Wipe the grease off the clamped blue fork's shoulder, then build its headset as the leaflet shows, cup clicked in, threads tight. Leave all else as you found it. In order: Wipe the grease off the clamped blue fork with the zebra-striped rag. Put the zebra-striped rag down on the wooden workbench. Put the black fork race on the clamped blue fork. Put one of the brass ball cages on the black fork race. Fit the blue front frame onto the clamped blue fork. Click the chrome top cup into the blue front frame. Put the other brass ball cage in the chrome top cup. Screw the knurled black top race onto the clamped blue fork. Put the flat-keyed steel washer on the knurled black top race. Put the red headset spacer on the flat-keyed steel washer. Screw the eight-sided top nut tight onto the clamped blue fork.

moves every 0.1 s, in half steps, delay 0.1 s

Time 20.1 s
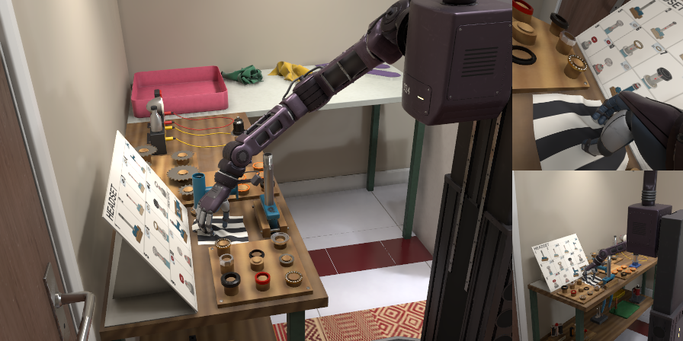C527 R469684531500600500429500430033t513515605i518561606m504560605r490560602l477561592e535610576

R502504499t500506500i500494500m500495500r500495500l500495500
Rt500507500i500494500m500495500r500495500l500495500
Rt500508499i500494500m500495500r500495500l500495500
Rt500508499i500494500m500495500r500495500l500495500
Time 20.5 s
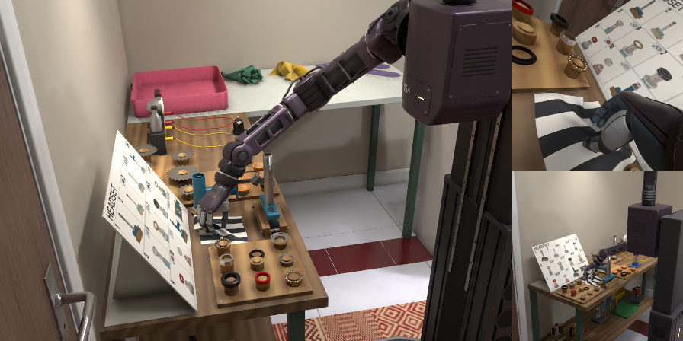C527 R469684531500600500429500430022t513519605i518554606m504554605r490554602l477555592e535610576

Rt500507500i500493500m500495500r500494500l500495500
Rt500505500i500493499m500495500r500494500l500495500
Rt500505500i500492499m500495500r500494500l500495500
Rt500506500i500493499m500495500r500494500l500495500
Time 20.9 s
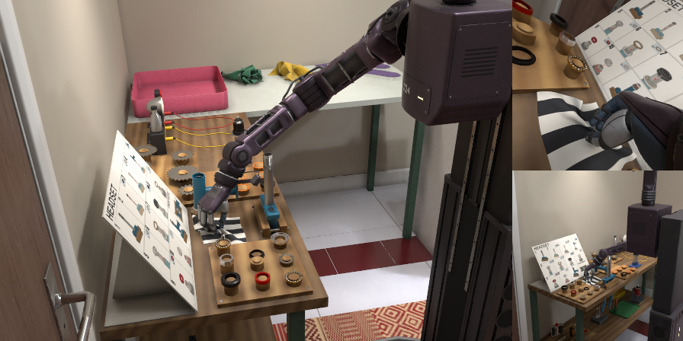C527 R468684530500600500429500430008t513527605i518547606m504548605r490547603l477548592e535610576

Rt500506500i500494500m500495500r500494500l500495500
Rt500506500i500495499m500495500r500494500l500495500
Rt500508499i500495498m500494499l500495500
Rt500505499i500497499m500496499r500497499
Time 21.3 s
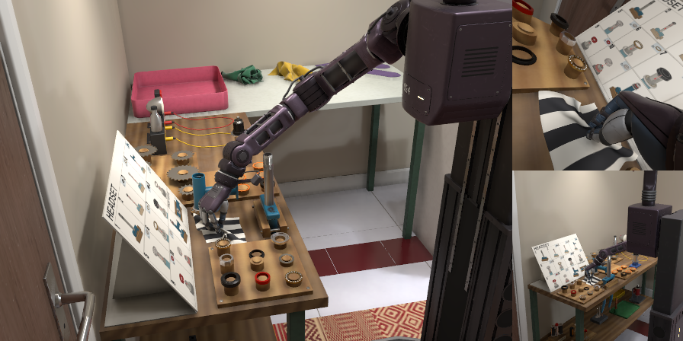C527 R469684531500600500429500430000t513530606i518542606m503543606r489541603l477543592e535610576

Rt501517494i499491496m500496497
Rt503530486i497484492m501493495
Rt505540476i496478488m501490493
Rt505539477m501489494
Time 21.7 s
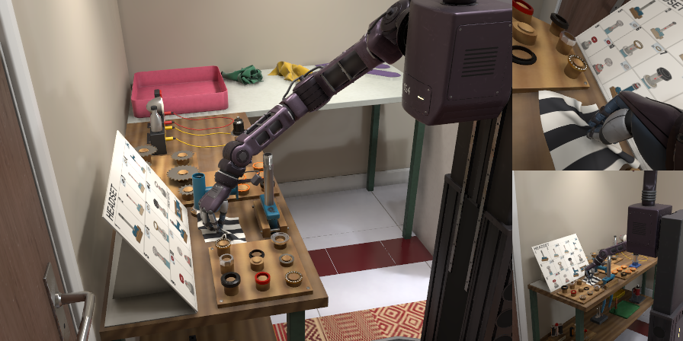C527 R469684531500600500429500430000t513531606i519542605m503543606r489538602l477540592e535610576

hold
hold
hold
hold
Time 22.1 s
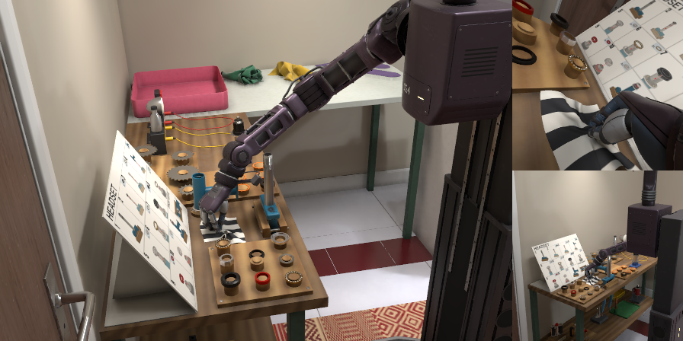C527 R469684531500600500429500430000t513533605i518543606m503542605r489538602l477540592e535610576

hold
hold
hold
R499478493
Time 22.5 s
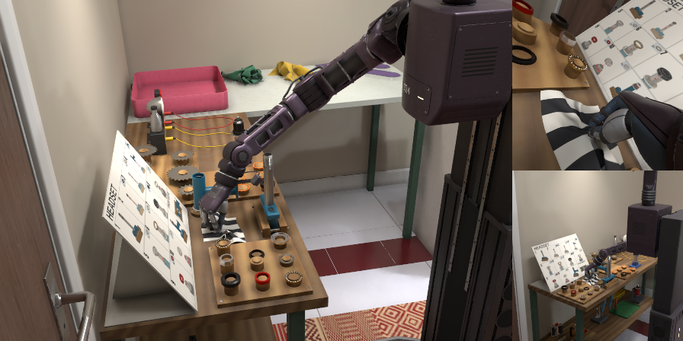C527 R469684531500600500429500430000t513533605i518543606m503542605r489538602l477540592e535610576

R500450487
R499414480501498502500
R507398477504496505500
R526400474509486511500
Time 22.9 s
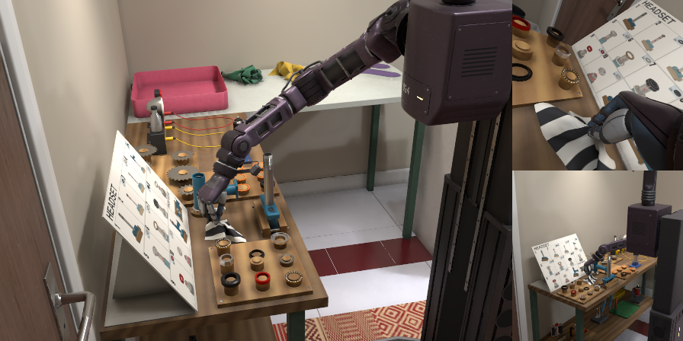C527 R468673528500600500429500429000t513534605i519544606m503541605r489538602l477540592e535607580

R544416475512478518500
R555442479515472522500
R559456481516472523500
R560466483519472523500
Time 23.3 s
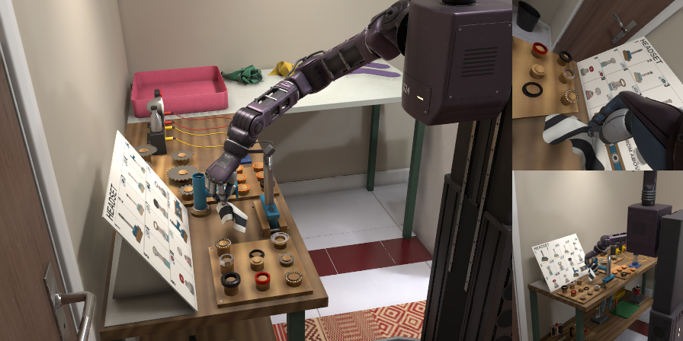C527 R476658525487599508440498420000t513534605i519544606m503541605r489538602l477540592e537601588

R563472486519472523500
R563486493520476528500
R565498502519482531500
R567512510519490533500
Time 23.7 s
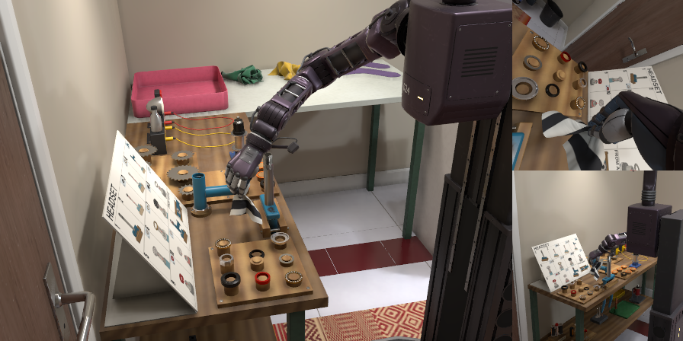C527 R486653523470594515454499411000t513534605i519544606m503541605r489538602l477540592e542600594

R568522518519496536500
R567530520520500538500
R565534520520500538500
R555544518515500532500
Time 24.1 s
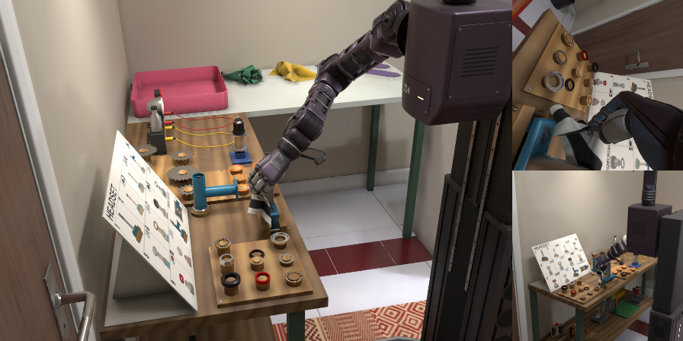C527 R499657527446580526457500410000t513534605i519544606m503541605r489538602l477540592e553604598

R541554513510500523500
R525558508506500513500e531520493
R512552506e515514493
R504534502e506508495
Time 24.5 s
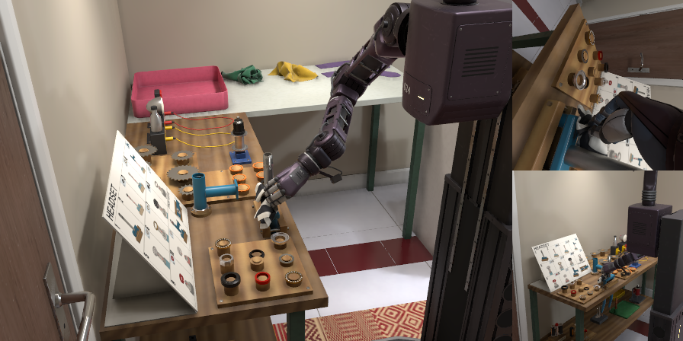C527 R506666530436571530457500410000t513535605i519544606m503541605r489538602l477540592e563610597

hold
hold
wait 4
R498504497
hold
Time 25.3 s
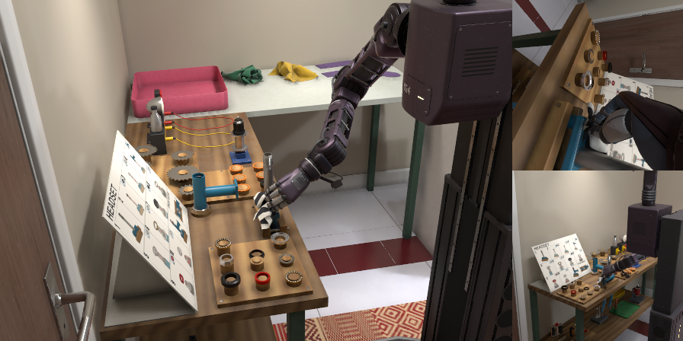C527 R506668530436570530457500410000t513535605i519544606m503541605r489538602l477540592e564611597

hold
hold
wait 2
R497504500
R493506501
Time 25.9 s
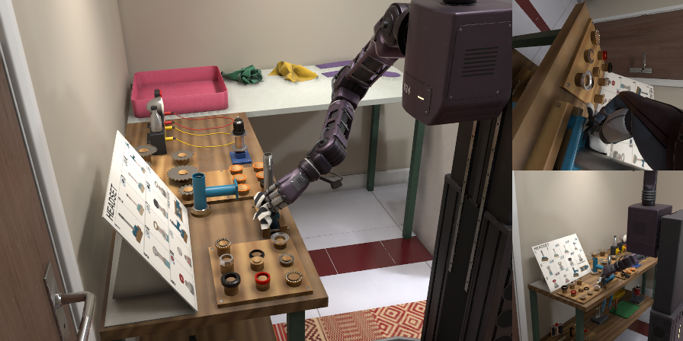C527 R506669530436570530457500410000t513535605i519544606m503541605r489538602l477540592e564612596

R493506508
R498506517
R504506515
R510506497
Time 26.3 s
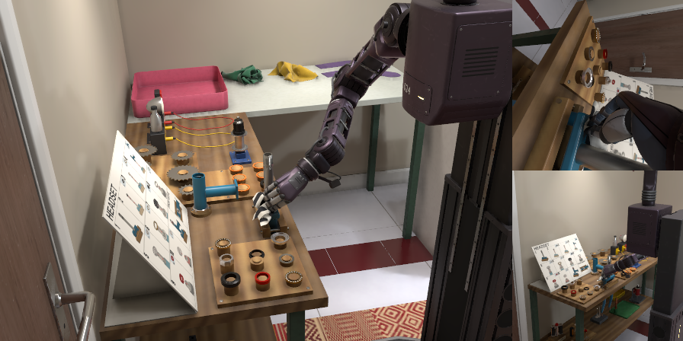C527 R505669532436570530457500410000t513535604i518544606m503541605r489538602l477540592e564611597

R509506480
R505506471
R495506481
R490506500
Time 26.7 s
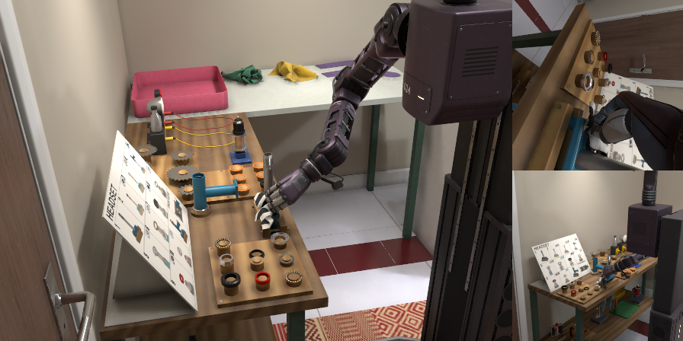C527 R507669529435570530457499410000t513535605i518544606m503541605r489538602l477540592e565612596

R489506519
R496506527
R504506517
R510506497
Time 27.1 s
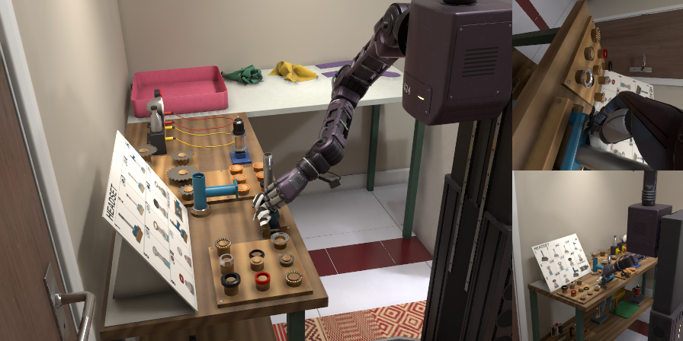C527 R505669532436570530457499410000t513535604i518544606m503541605r489538602l477540592e564611597

R509506480
R503506469
R495506481
R490506500
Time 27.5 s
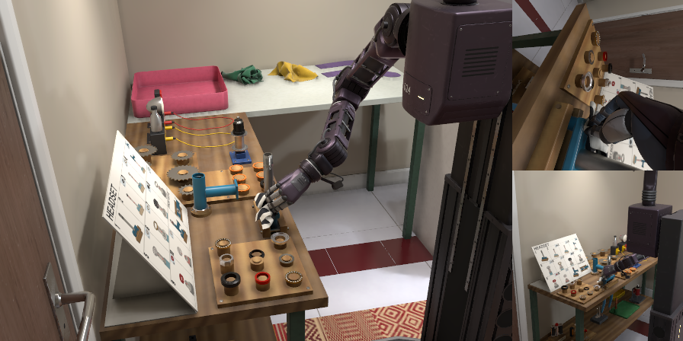C527 R507669529436570530457499410000t513535604i518544606m503541605r489538602l477540592e565612596

R491506520
R495506529
R504506517
R510506497
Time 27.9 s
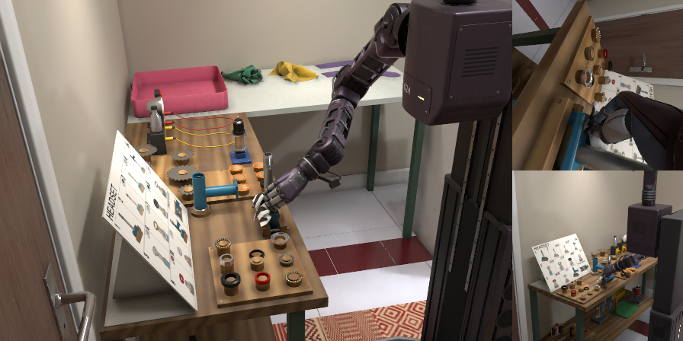C527 R505669532436570530457499410000t513535604i518544606m503541605r489538602l477540592e565611597

R510506477
R503506469
R495506481
R488506502
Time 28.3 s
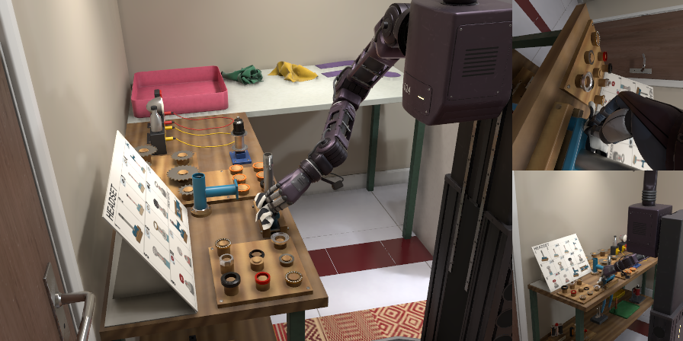C527 R507669529436570530457499410000t513535605i518544606m503541605r489538602l477540592e565612596

R491506520
R495506529
R505506516
R510506497
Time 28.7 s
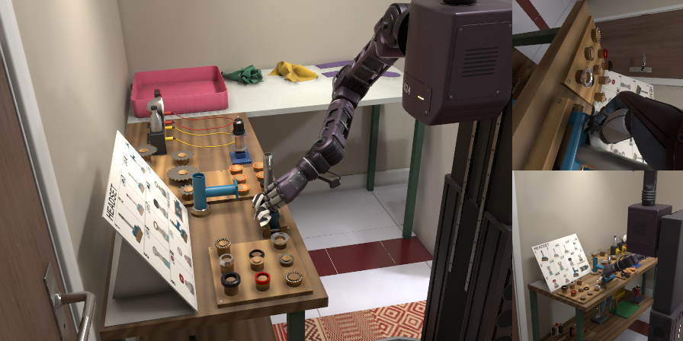C527 R505669532436570530457499410000t513535604i518544606m503541605r489538602l477540592e565611597

R508506478
R503506469
R497506480
R490506500
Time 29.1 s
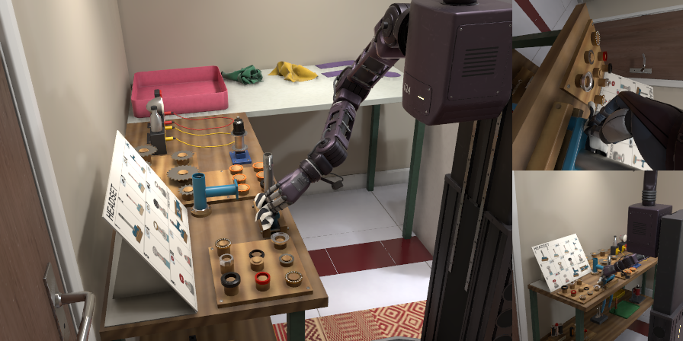C527 R507669529436570530457499410000t513535605i518544606m503541605r489538602l477540592e565612596

R491506520
R495506529
R504506517
R510506497
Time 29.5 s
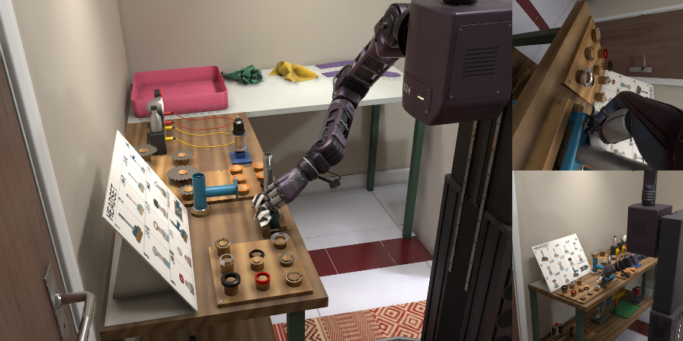C527 R505669532436570530457499410000t513535604i518544606m503541605r489538602l477540592e565611597

R508506478
R503506469
R495506481
R490506500
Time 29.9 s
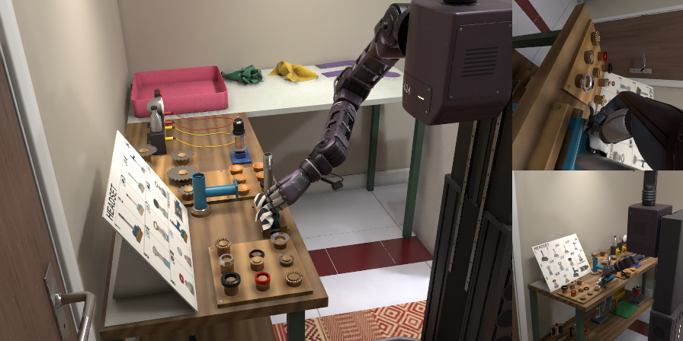C527 R506669529436570530457499410000t513535604i518544606m503541605r489538602l477540592e566613596

R491506520
R495508529
R504506517
R510506497502500499500
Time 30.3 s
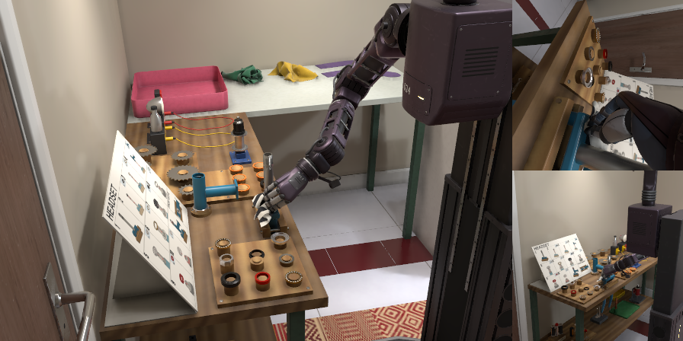C527 R505669532435570530458499409000t513535604i518544606m503541605r489538602l477540592e565611597

R509506480
R505506471
R500506474
R498506484
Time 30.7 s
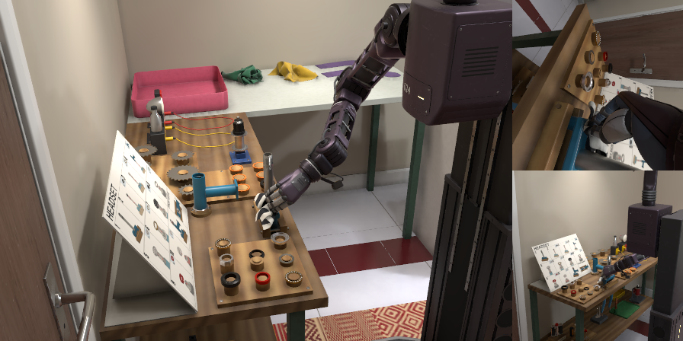C527 R507669529436570530457500409000t513535604i518544606m503541605r489538602l477540592e566613596

hold
hold
hold
hold
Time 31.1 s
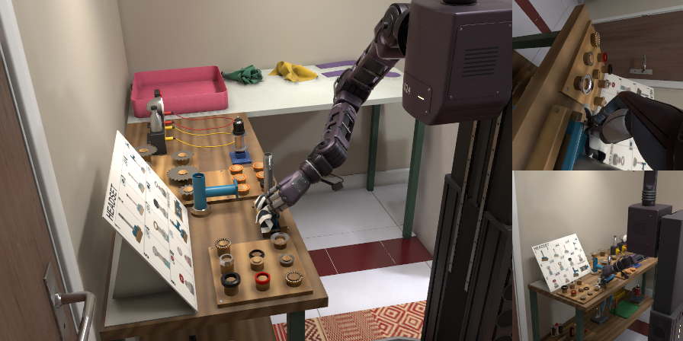C527 R506669528436570530457500409000t513535604i518544606m503541605r489538602l477540592e565614595

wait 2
R499502498
R499482498
R496458498499500498500
R485440497494504489500
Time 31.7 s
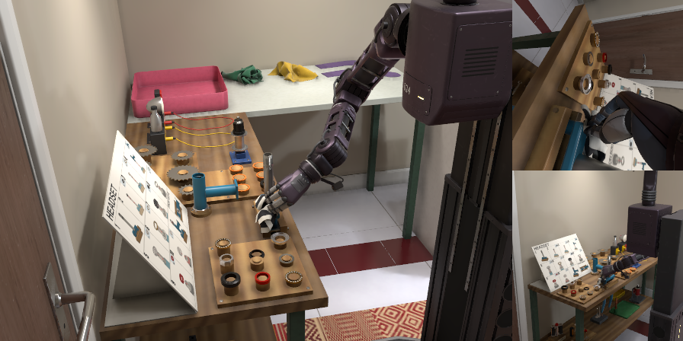C527 R507668528436571530457500409000t513535604i519544606m503541605r489538602l477540592e565613595

R472438494489508480500
R460448491484510474500
R454460491481512469500
R453468492481512467500
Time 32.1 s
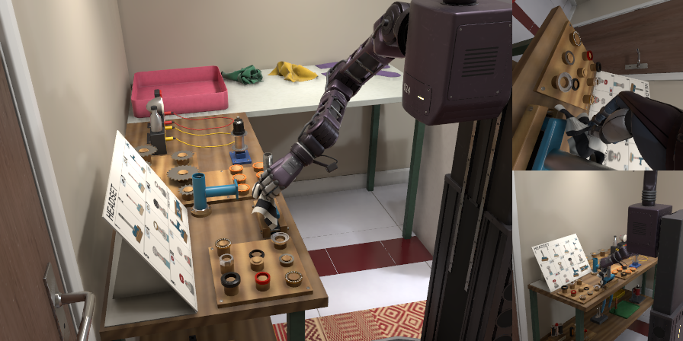C527 R503658528443577529455500411000t513535604i519544606m503541605r489538602l477540592e558608597

R451470493481512467500
R454472491482512468500
R458472492482512471500
R467478493486510476500
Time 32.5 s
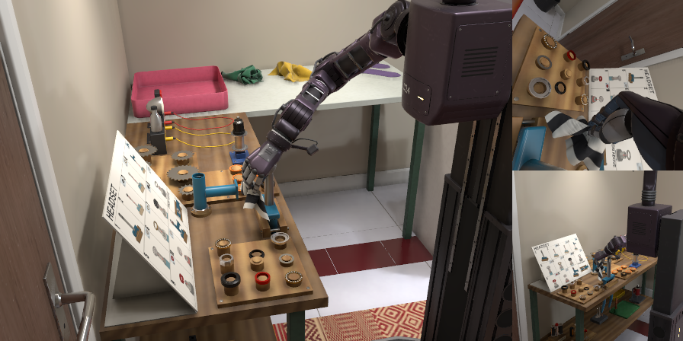C527 R495652526463590522448499415000t513535604i519544606m503541605r489538602l477540592e549603596

R475484494488506482500
hold
hold
R502502499
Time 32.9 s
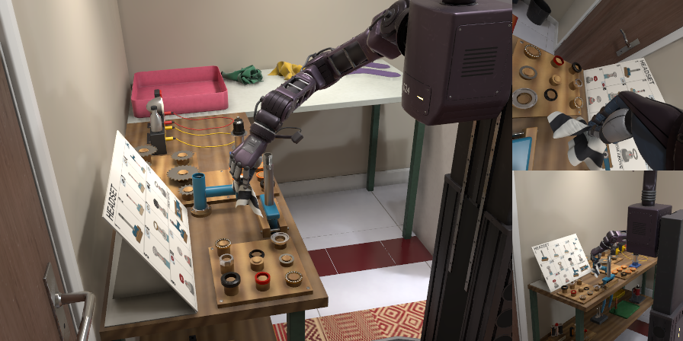C527 R489647525479597515443500418000t513535604i519544606m503541605r489538602l477540592e544600595

hold
hold
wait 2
R503500498
hold
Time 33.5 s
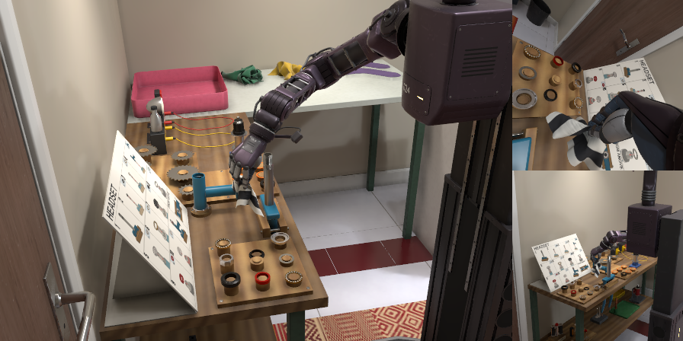C527 R489647525479597515443500418000t513535604i519544606m503541605r489538602l477540592e544600595

hold
R502502499
hold
hold
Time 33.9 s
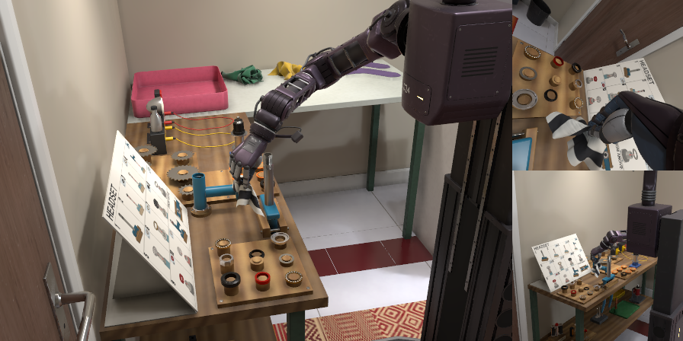C527 R489647525479597515443500418000t513535604i519544606m503541605r489538602l477540592e544600595

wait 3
R499504498499502498500
R482514499495506494500
R461528503491510489500
R440544505486514486500
R425556506482516481500
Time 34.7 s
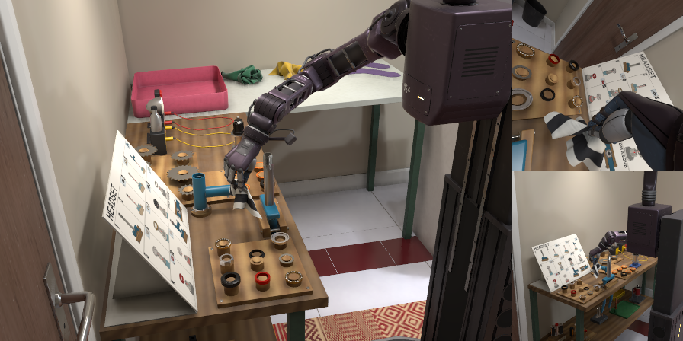C527 R484651525484598512439500421000t513535604i519544606m503541605r489538602l477540592e543601594

R422566508482518481500
R429572511485516481500
R452578513489512486500
R473578514492508493500
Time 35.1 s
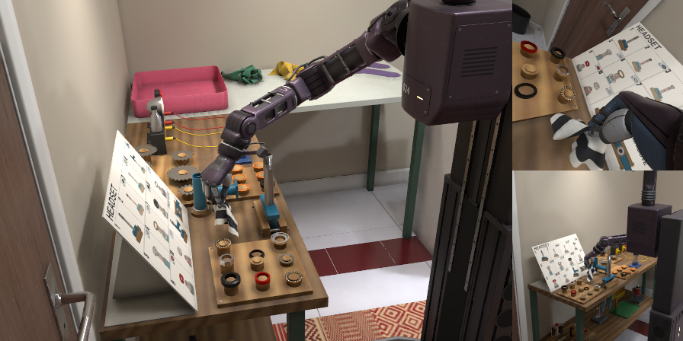C527 R471663527498600502431500427000t513535604i519544606m503541605r489538602l477540592e538605585

R490576516
R498572514500502500500
R502562512
R503552508
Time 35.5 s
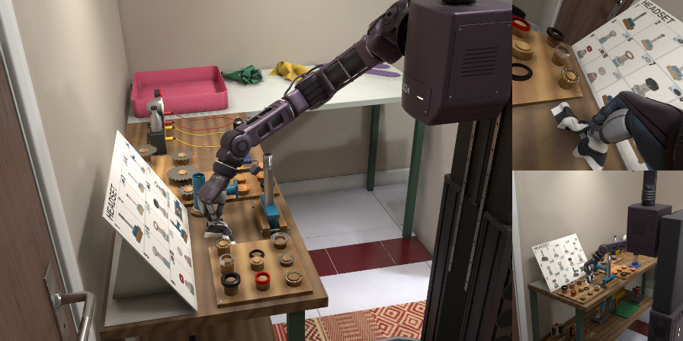C527 R468676529500600500429500429000t513535604i519544606m503541605r489538602l477540592e536609579

R504532505
hold
hold
hold
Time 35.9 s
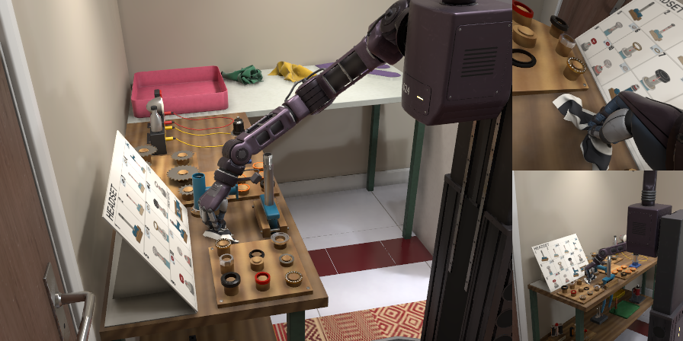C527 R469683530500600500429500429000t513535604i519544606m503541605r489538602l477540592e537611576

Rt505534479
Rt503524487i498485493m501498497r499506501l498505501
Rt501502497i499503499m500510500r499516502l498513501
Rt500485500i500516500m500517500r499520501l499523500
Rt501481501i501516499m500517501r500514500l501515500
Rt500482501i501514499m501513500r501509499l501508499
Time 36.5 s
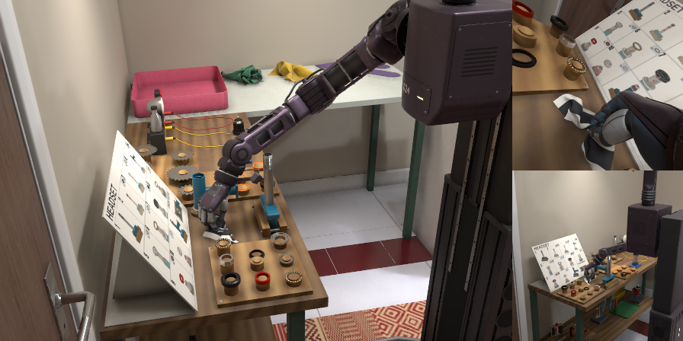C527 R469683530500600500429500429002t512534603i517549606m503549605r488552603l475552593e537611576

Rt500492500i500506499m500505500r501505499l502504499
Rt500498500i500501500m500501500l501503499
R500498497t500496500i500504500m500504500r500506500l501507500
R499482496t500484500i500516500m500516500r500515500l500514499
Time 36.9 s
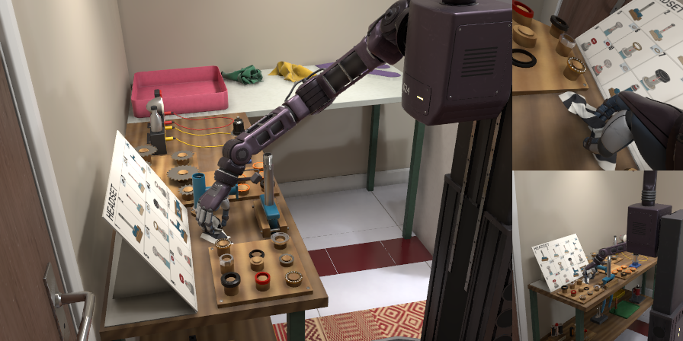C527 R469683530500600500429500429031t513517604i518561605m503561605r489561602l477562592e537611576

R499460493t500481500i500519500m500519500r500517500l500516498e495478522
R500436490r500515500
R500422484
R500416484l500503499
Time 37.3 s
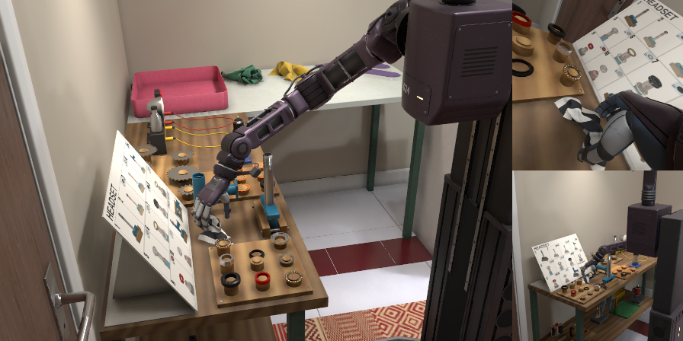C527 R468676529500600500429500429066t513500604i518579605m503579605r489578602l477578590e536608579

R500420484
R500434487
R500452490
R499474493
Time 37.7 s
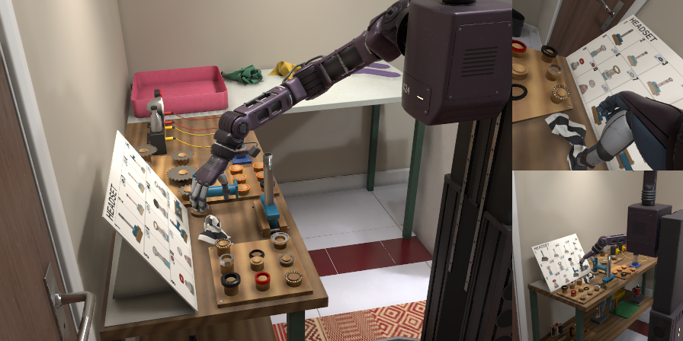C527 R468661527500600500429500429070t513498604i518581605m503580605r489581603l477581589e535603584

R502490496
hold
hold
R502502499
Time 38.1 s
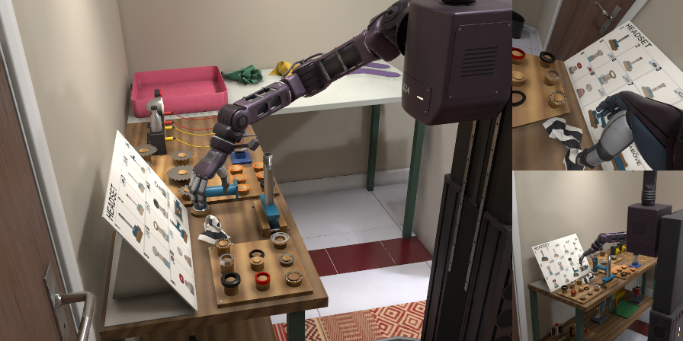C527 R468657526500600500429500429070t513498604i518581605m503580605r489581603l477581589e535602584

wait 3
Rt500499500i499501500m500495500r500499500
Rt500497500i498504500m500478494r500484498l501494502
Rt500494499i496507499m501461475r501463485l503472501
Rt500493499i496507499m502464462r502457465l506453484
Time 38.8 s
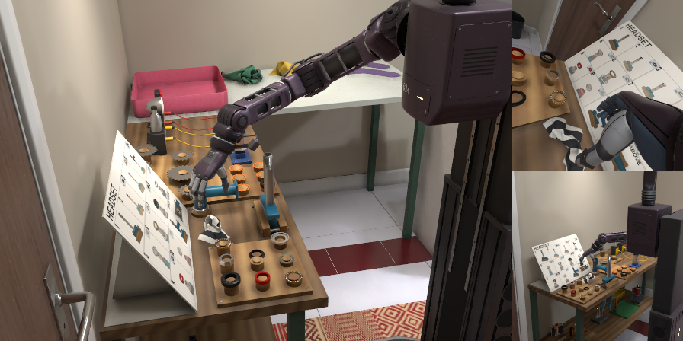C527 R468657526500600500429500429066t512496604i516584605m503566602r489571602l477577591e535602584

Rr502471459l505460464
Rr501488472l502482462
Rm500498494r501498489l500498478
Rm500500495l500502493
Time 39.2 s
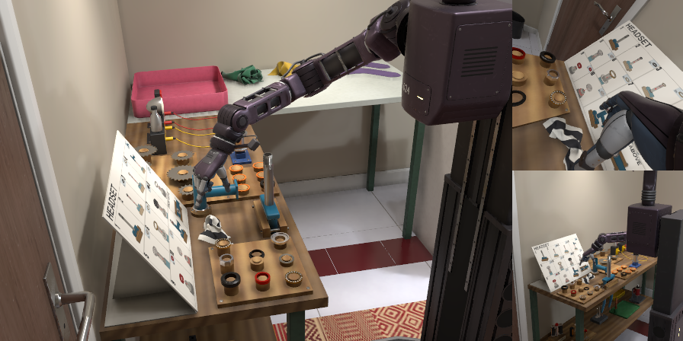C527 R468657526500600500429500429061t512490603i513589604m505537566r491534560l482532555e535602584

Rr500500496l500500497
Rl500500497
Rr500500497
hold
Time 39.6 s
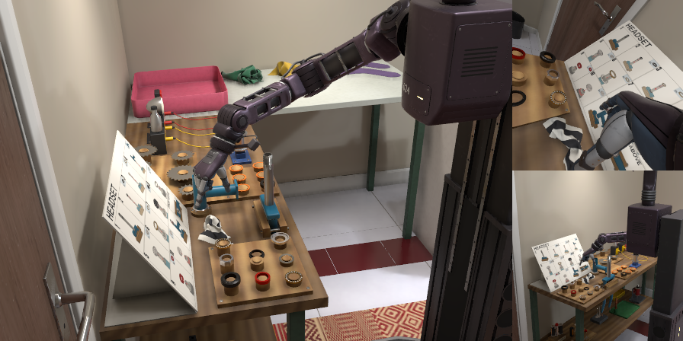C527 R468657526500600500429500429061t512490603i513589604m505537562r492533557l482533551e535602584

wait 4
R508498494494508499500t500505501i499494501
R516496488492516499500t500511499i499486496
R525494483488526497500t500514493i500484490
R531494478483532495500t500513488i500488487
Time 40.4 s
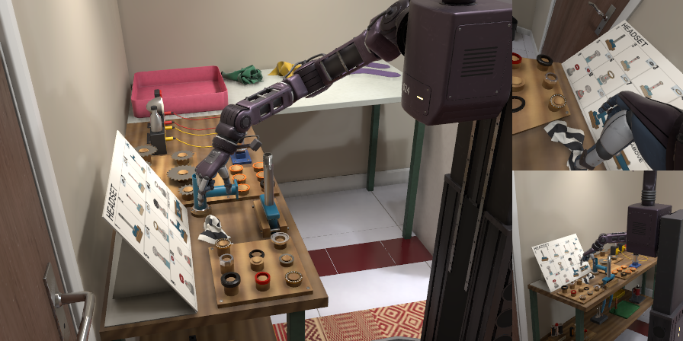C527 R470657525501600496425498434047t513498604i512578603m505537562r492533556l482533550e536603585

R534494475481536495500t501510492i501497498
R536494474479538496500t500512498i501491499m500500499r500501498l500500499
R534492475479538496500t500501496i500499497m500500501r500501500l501500500
R536492474479538496500t500506498i501493496m500500499r500500499l500500499
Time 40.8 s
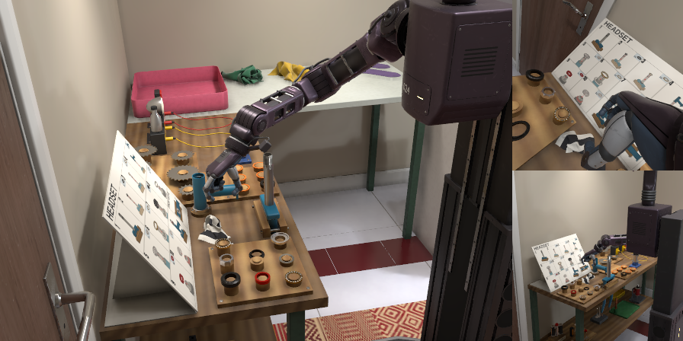C527 R475656521502599485413494452030t513510595i513569596m505537562r492534555l482533550e541607587

R536494474481536495500t501513497i502488496m500500497r500500498l500500498
R536496474481536495500t500497498i500503499m500500501r500500501l500500501
R536500474481538495500m500500502
R534510475481538495500m500500502
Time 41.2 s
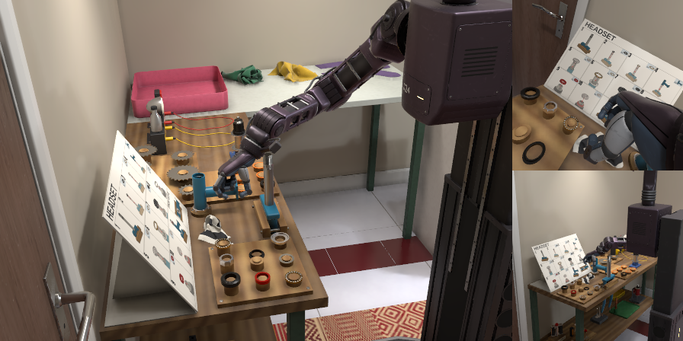C527 R483654516499595470403492478021t513516592i514563592m505537561r492534555l482533549e549613586

R536524474481538495500
R536542474481536495500
R537558473479536496500e562550459
R536572474481536495500e567548452
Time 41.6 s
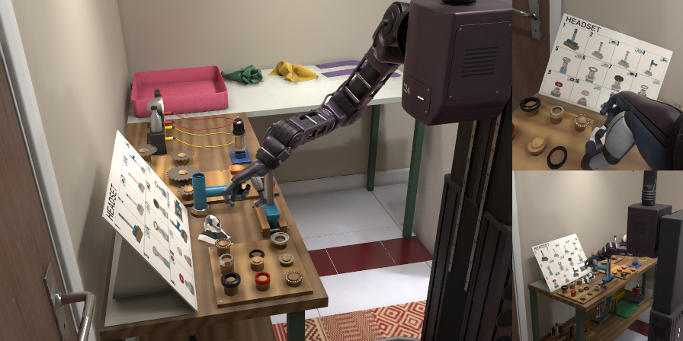C527 R489659511494591459400495504031t513509591i513569591m505537562r492534556l482533550e558622580

R534578475481536495500e569546445
R533578477483534495500e569542440
R528564480486528498500e557532447
R520548484490522497500
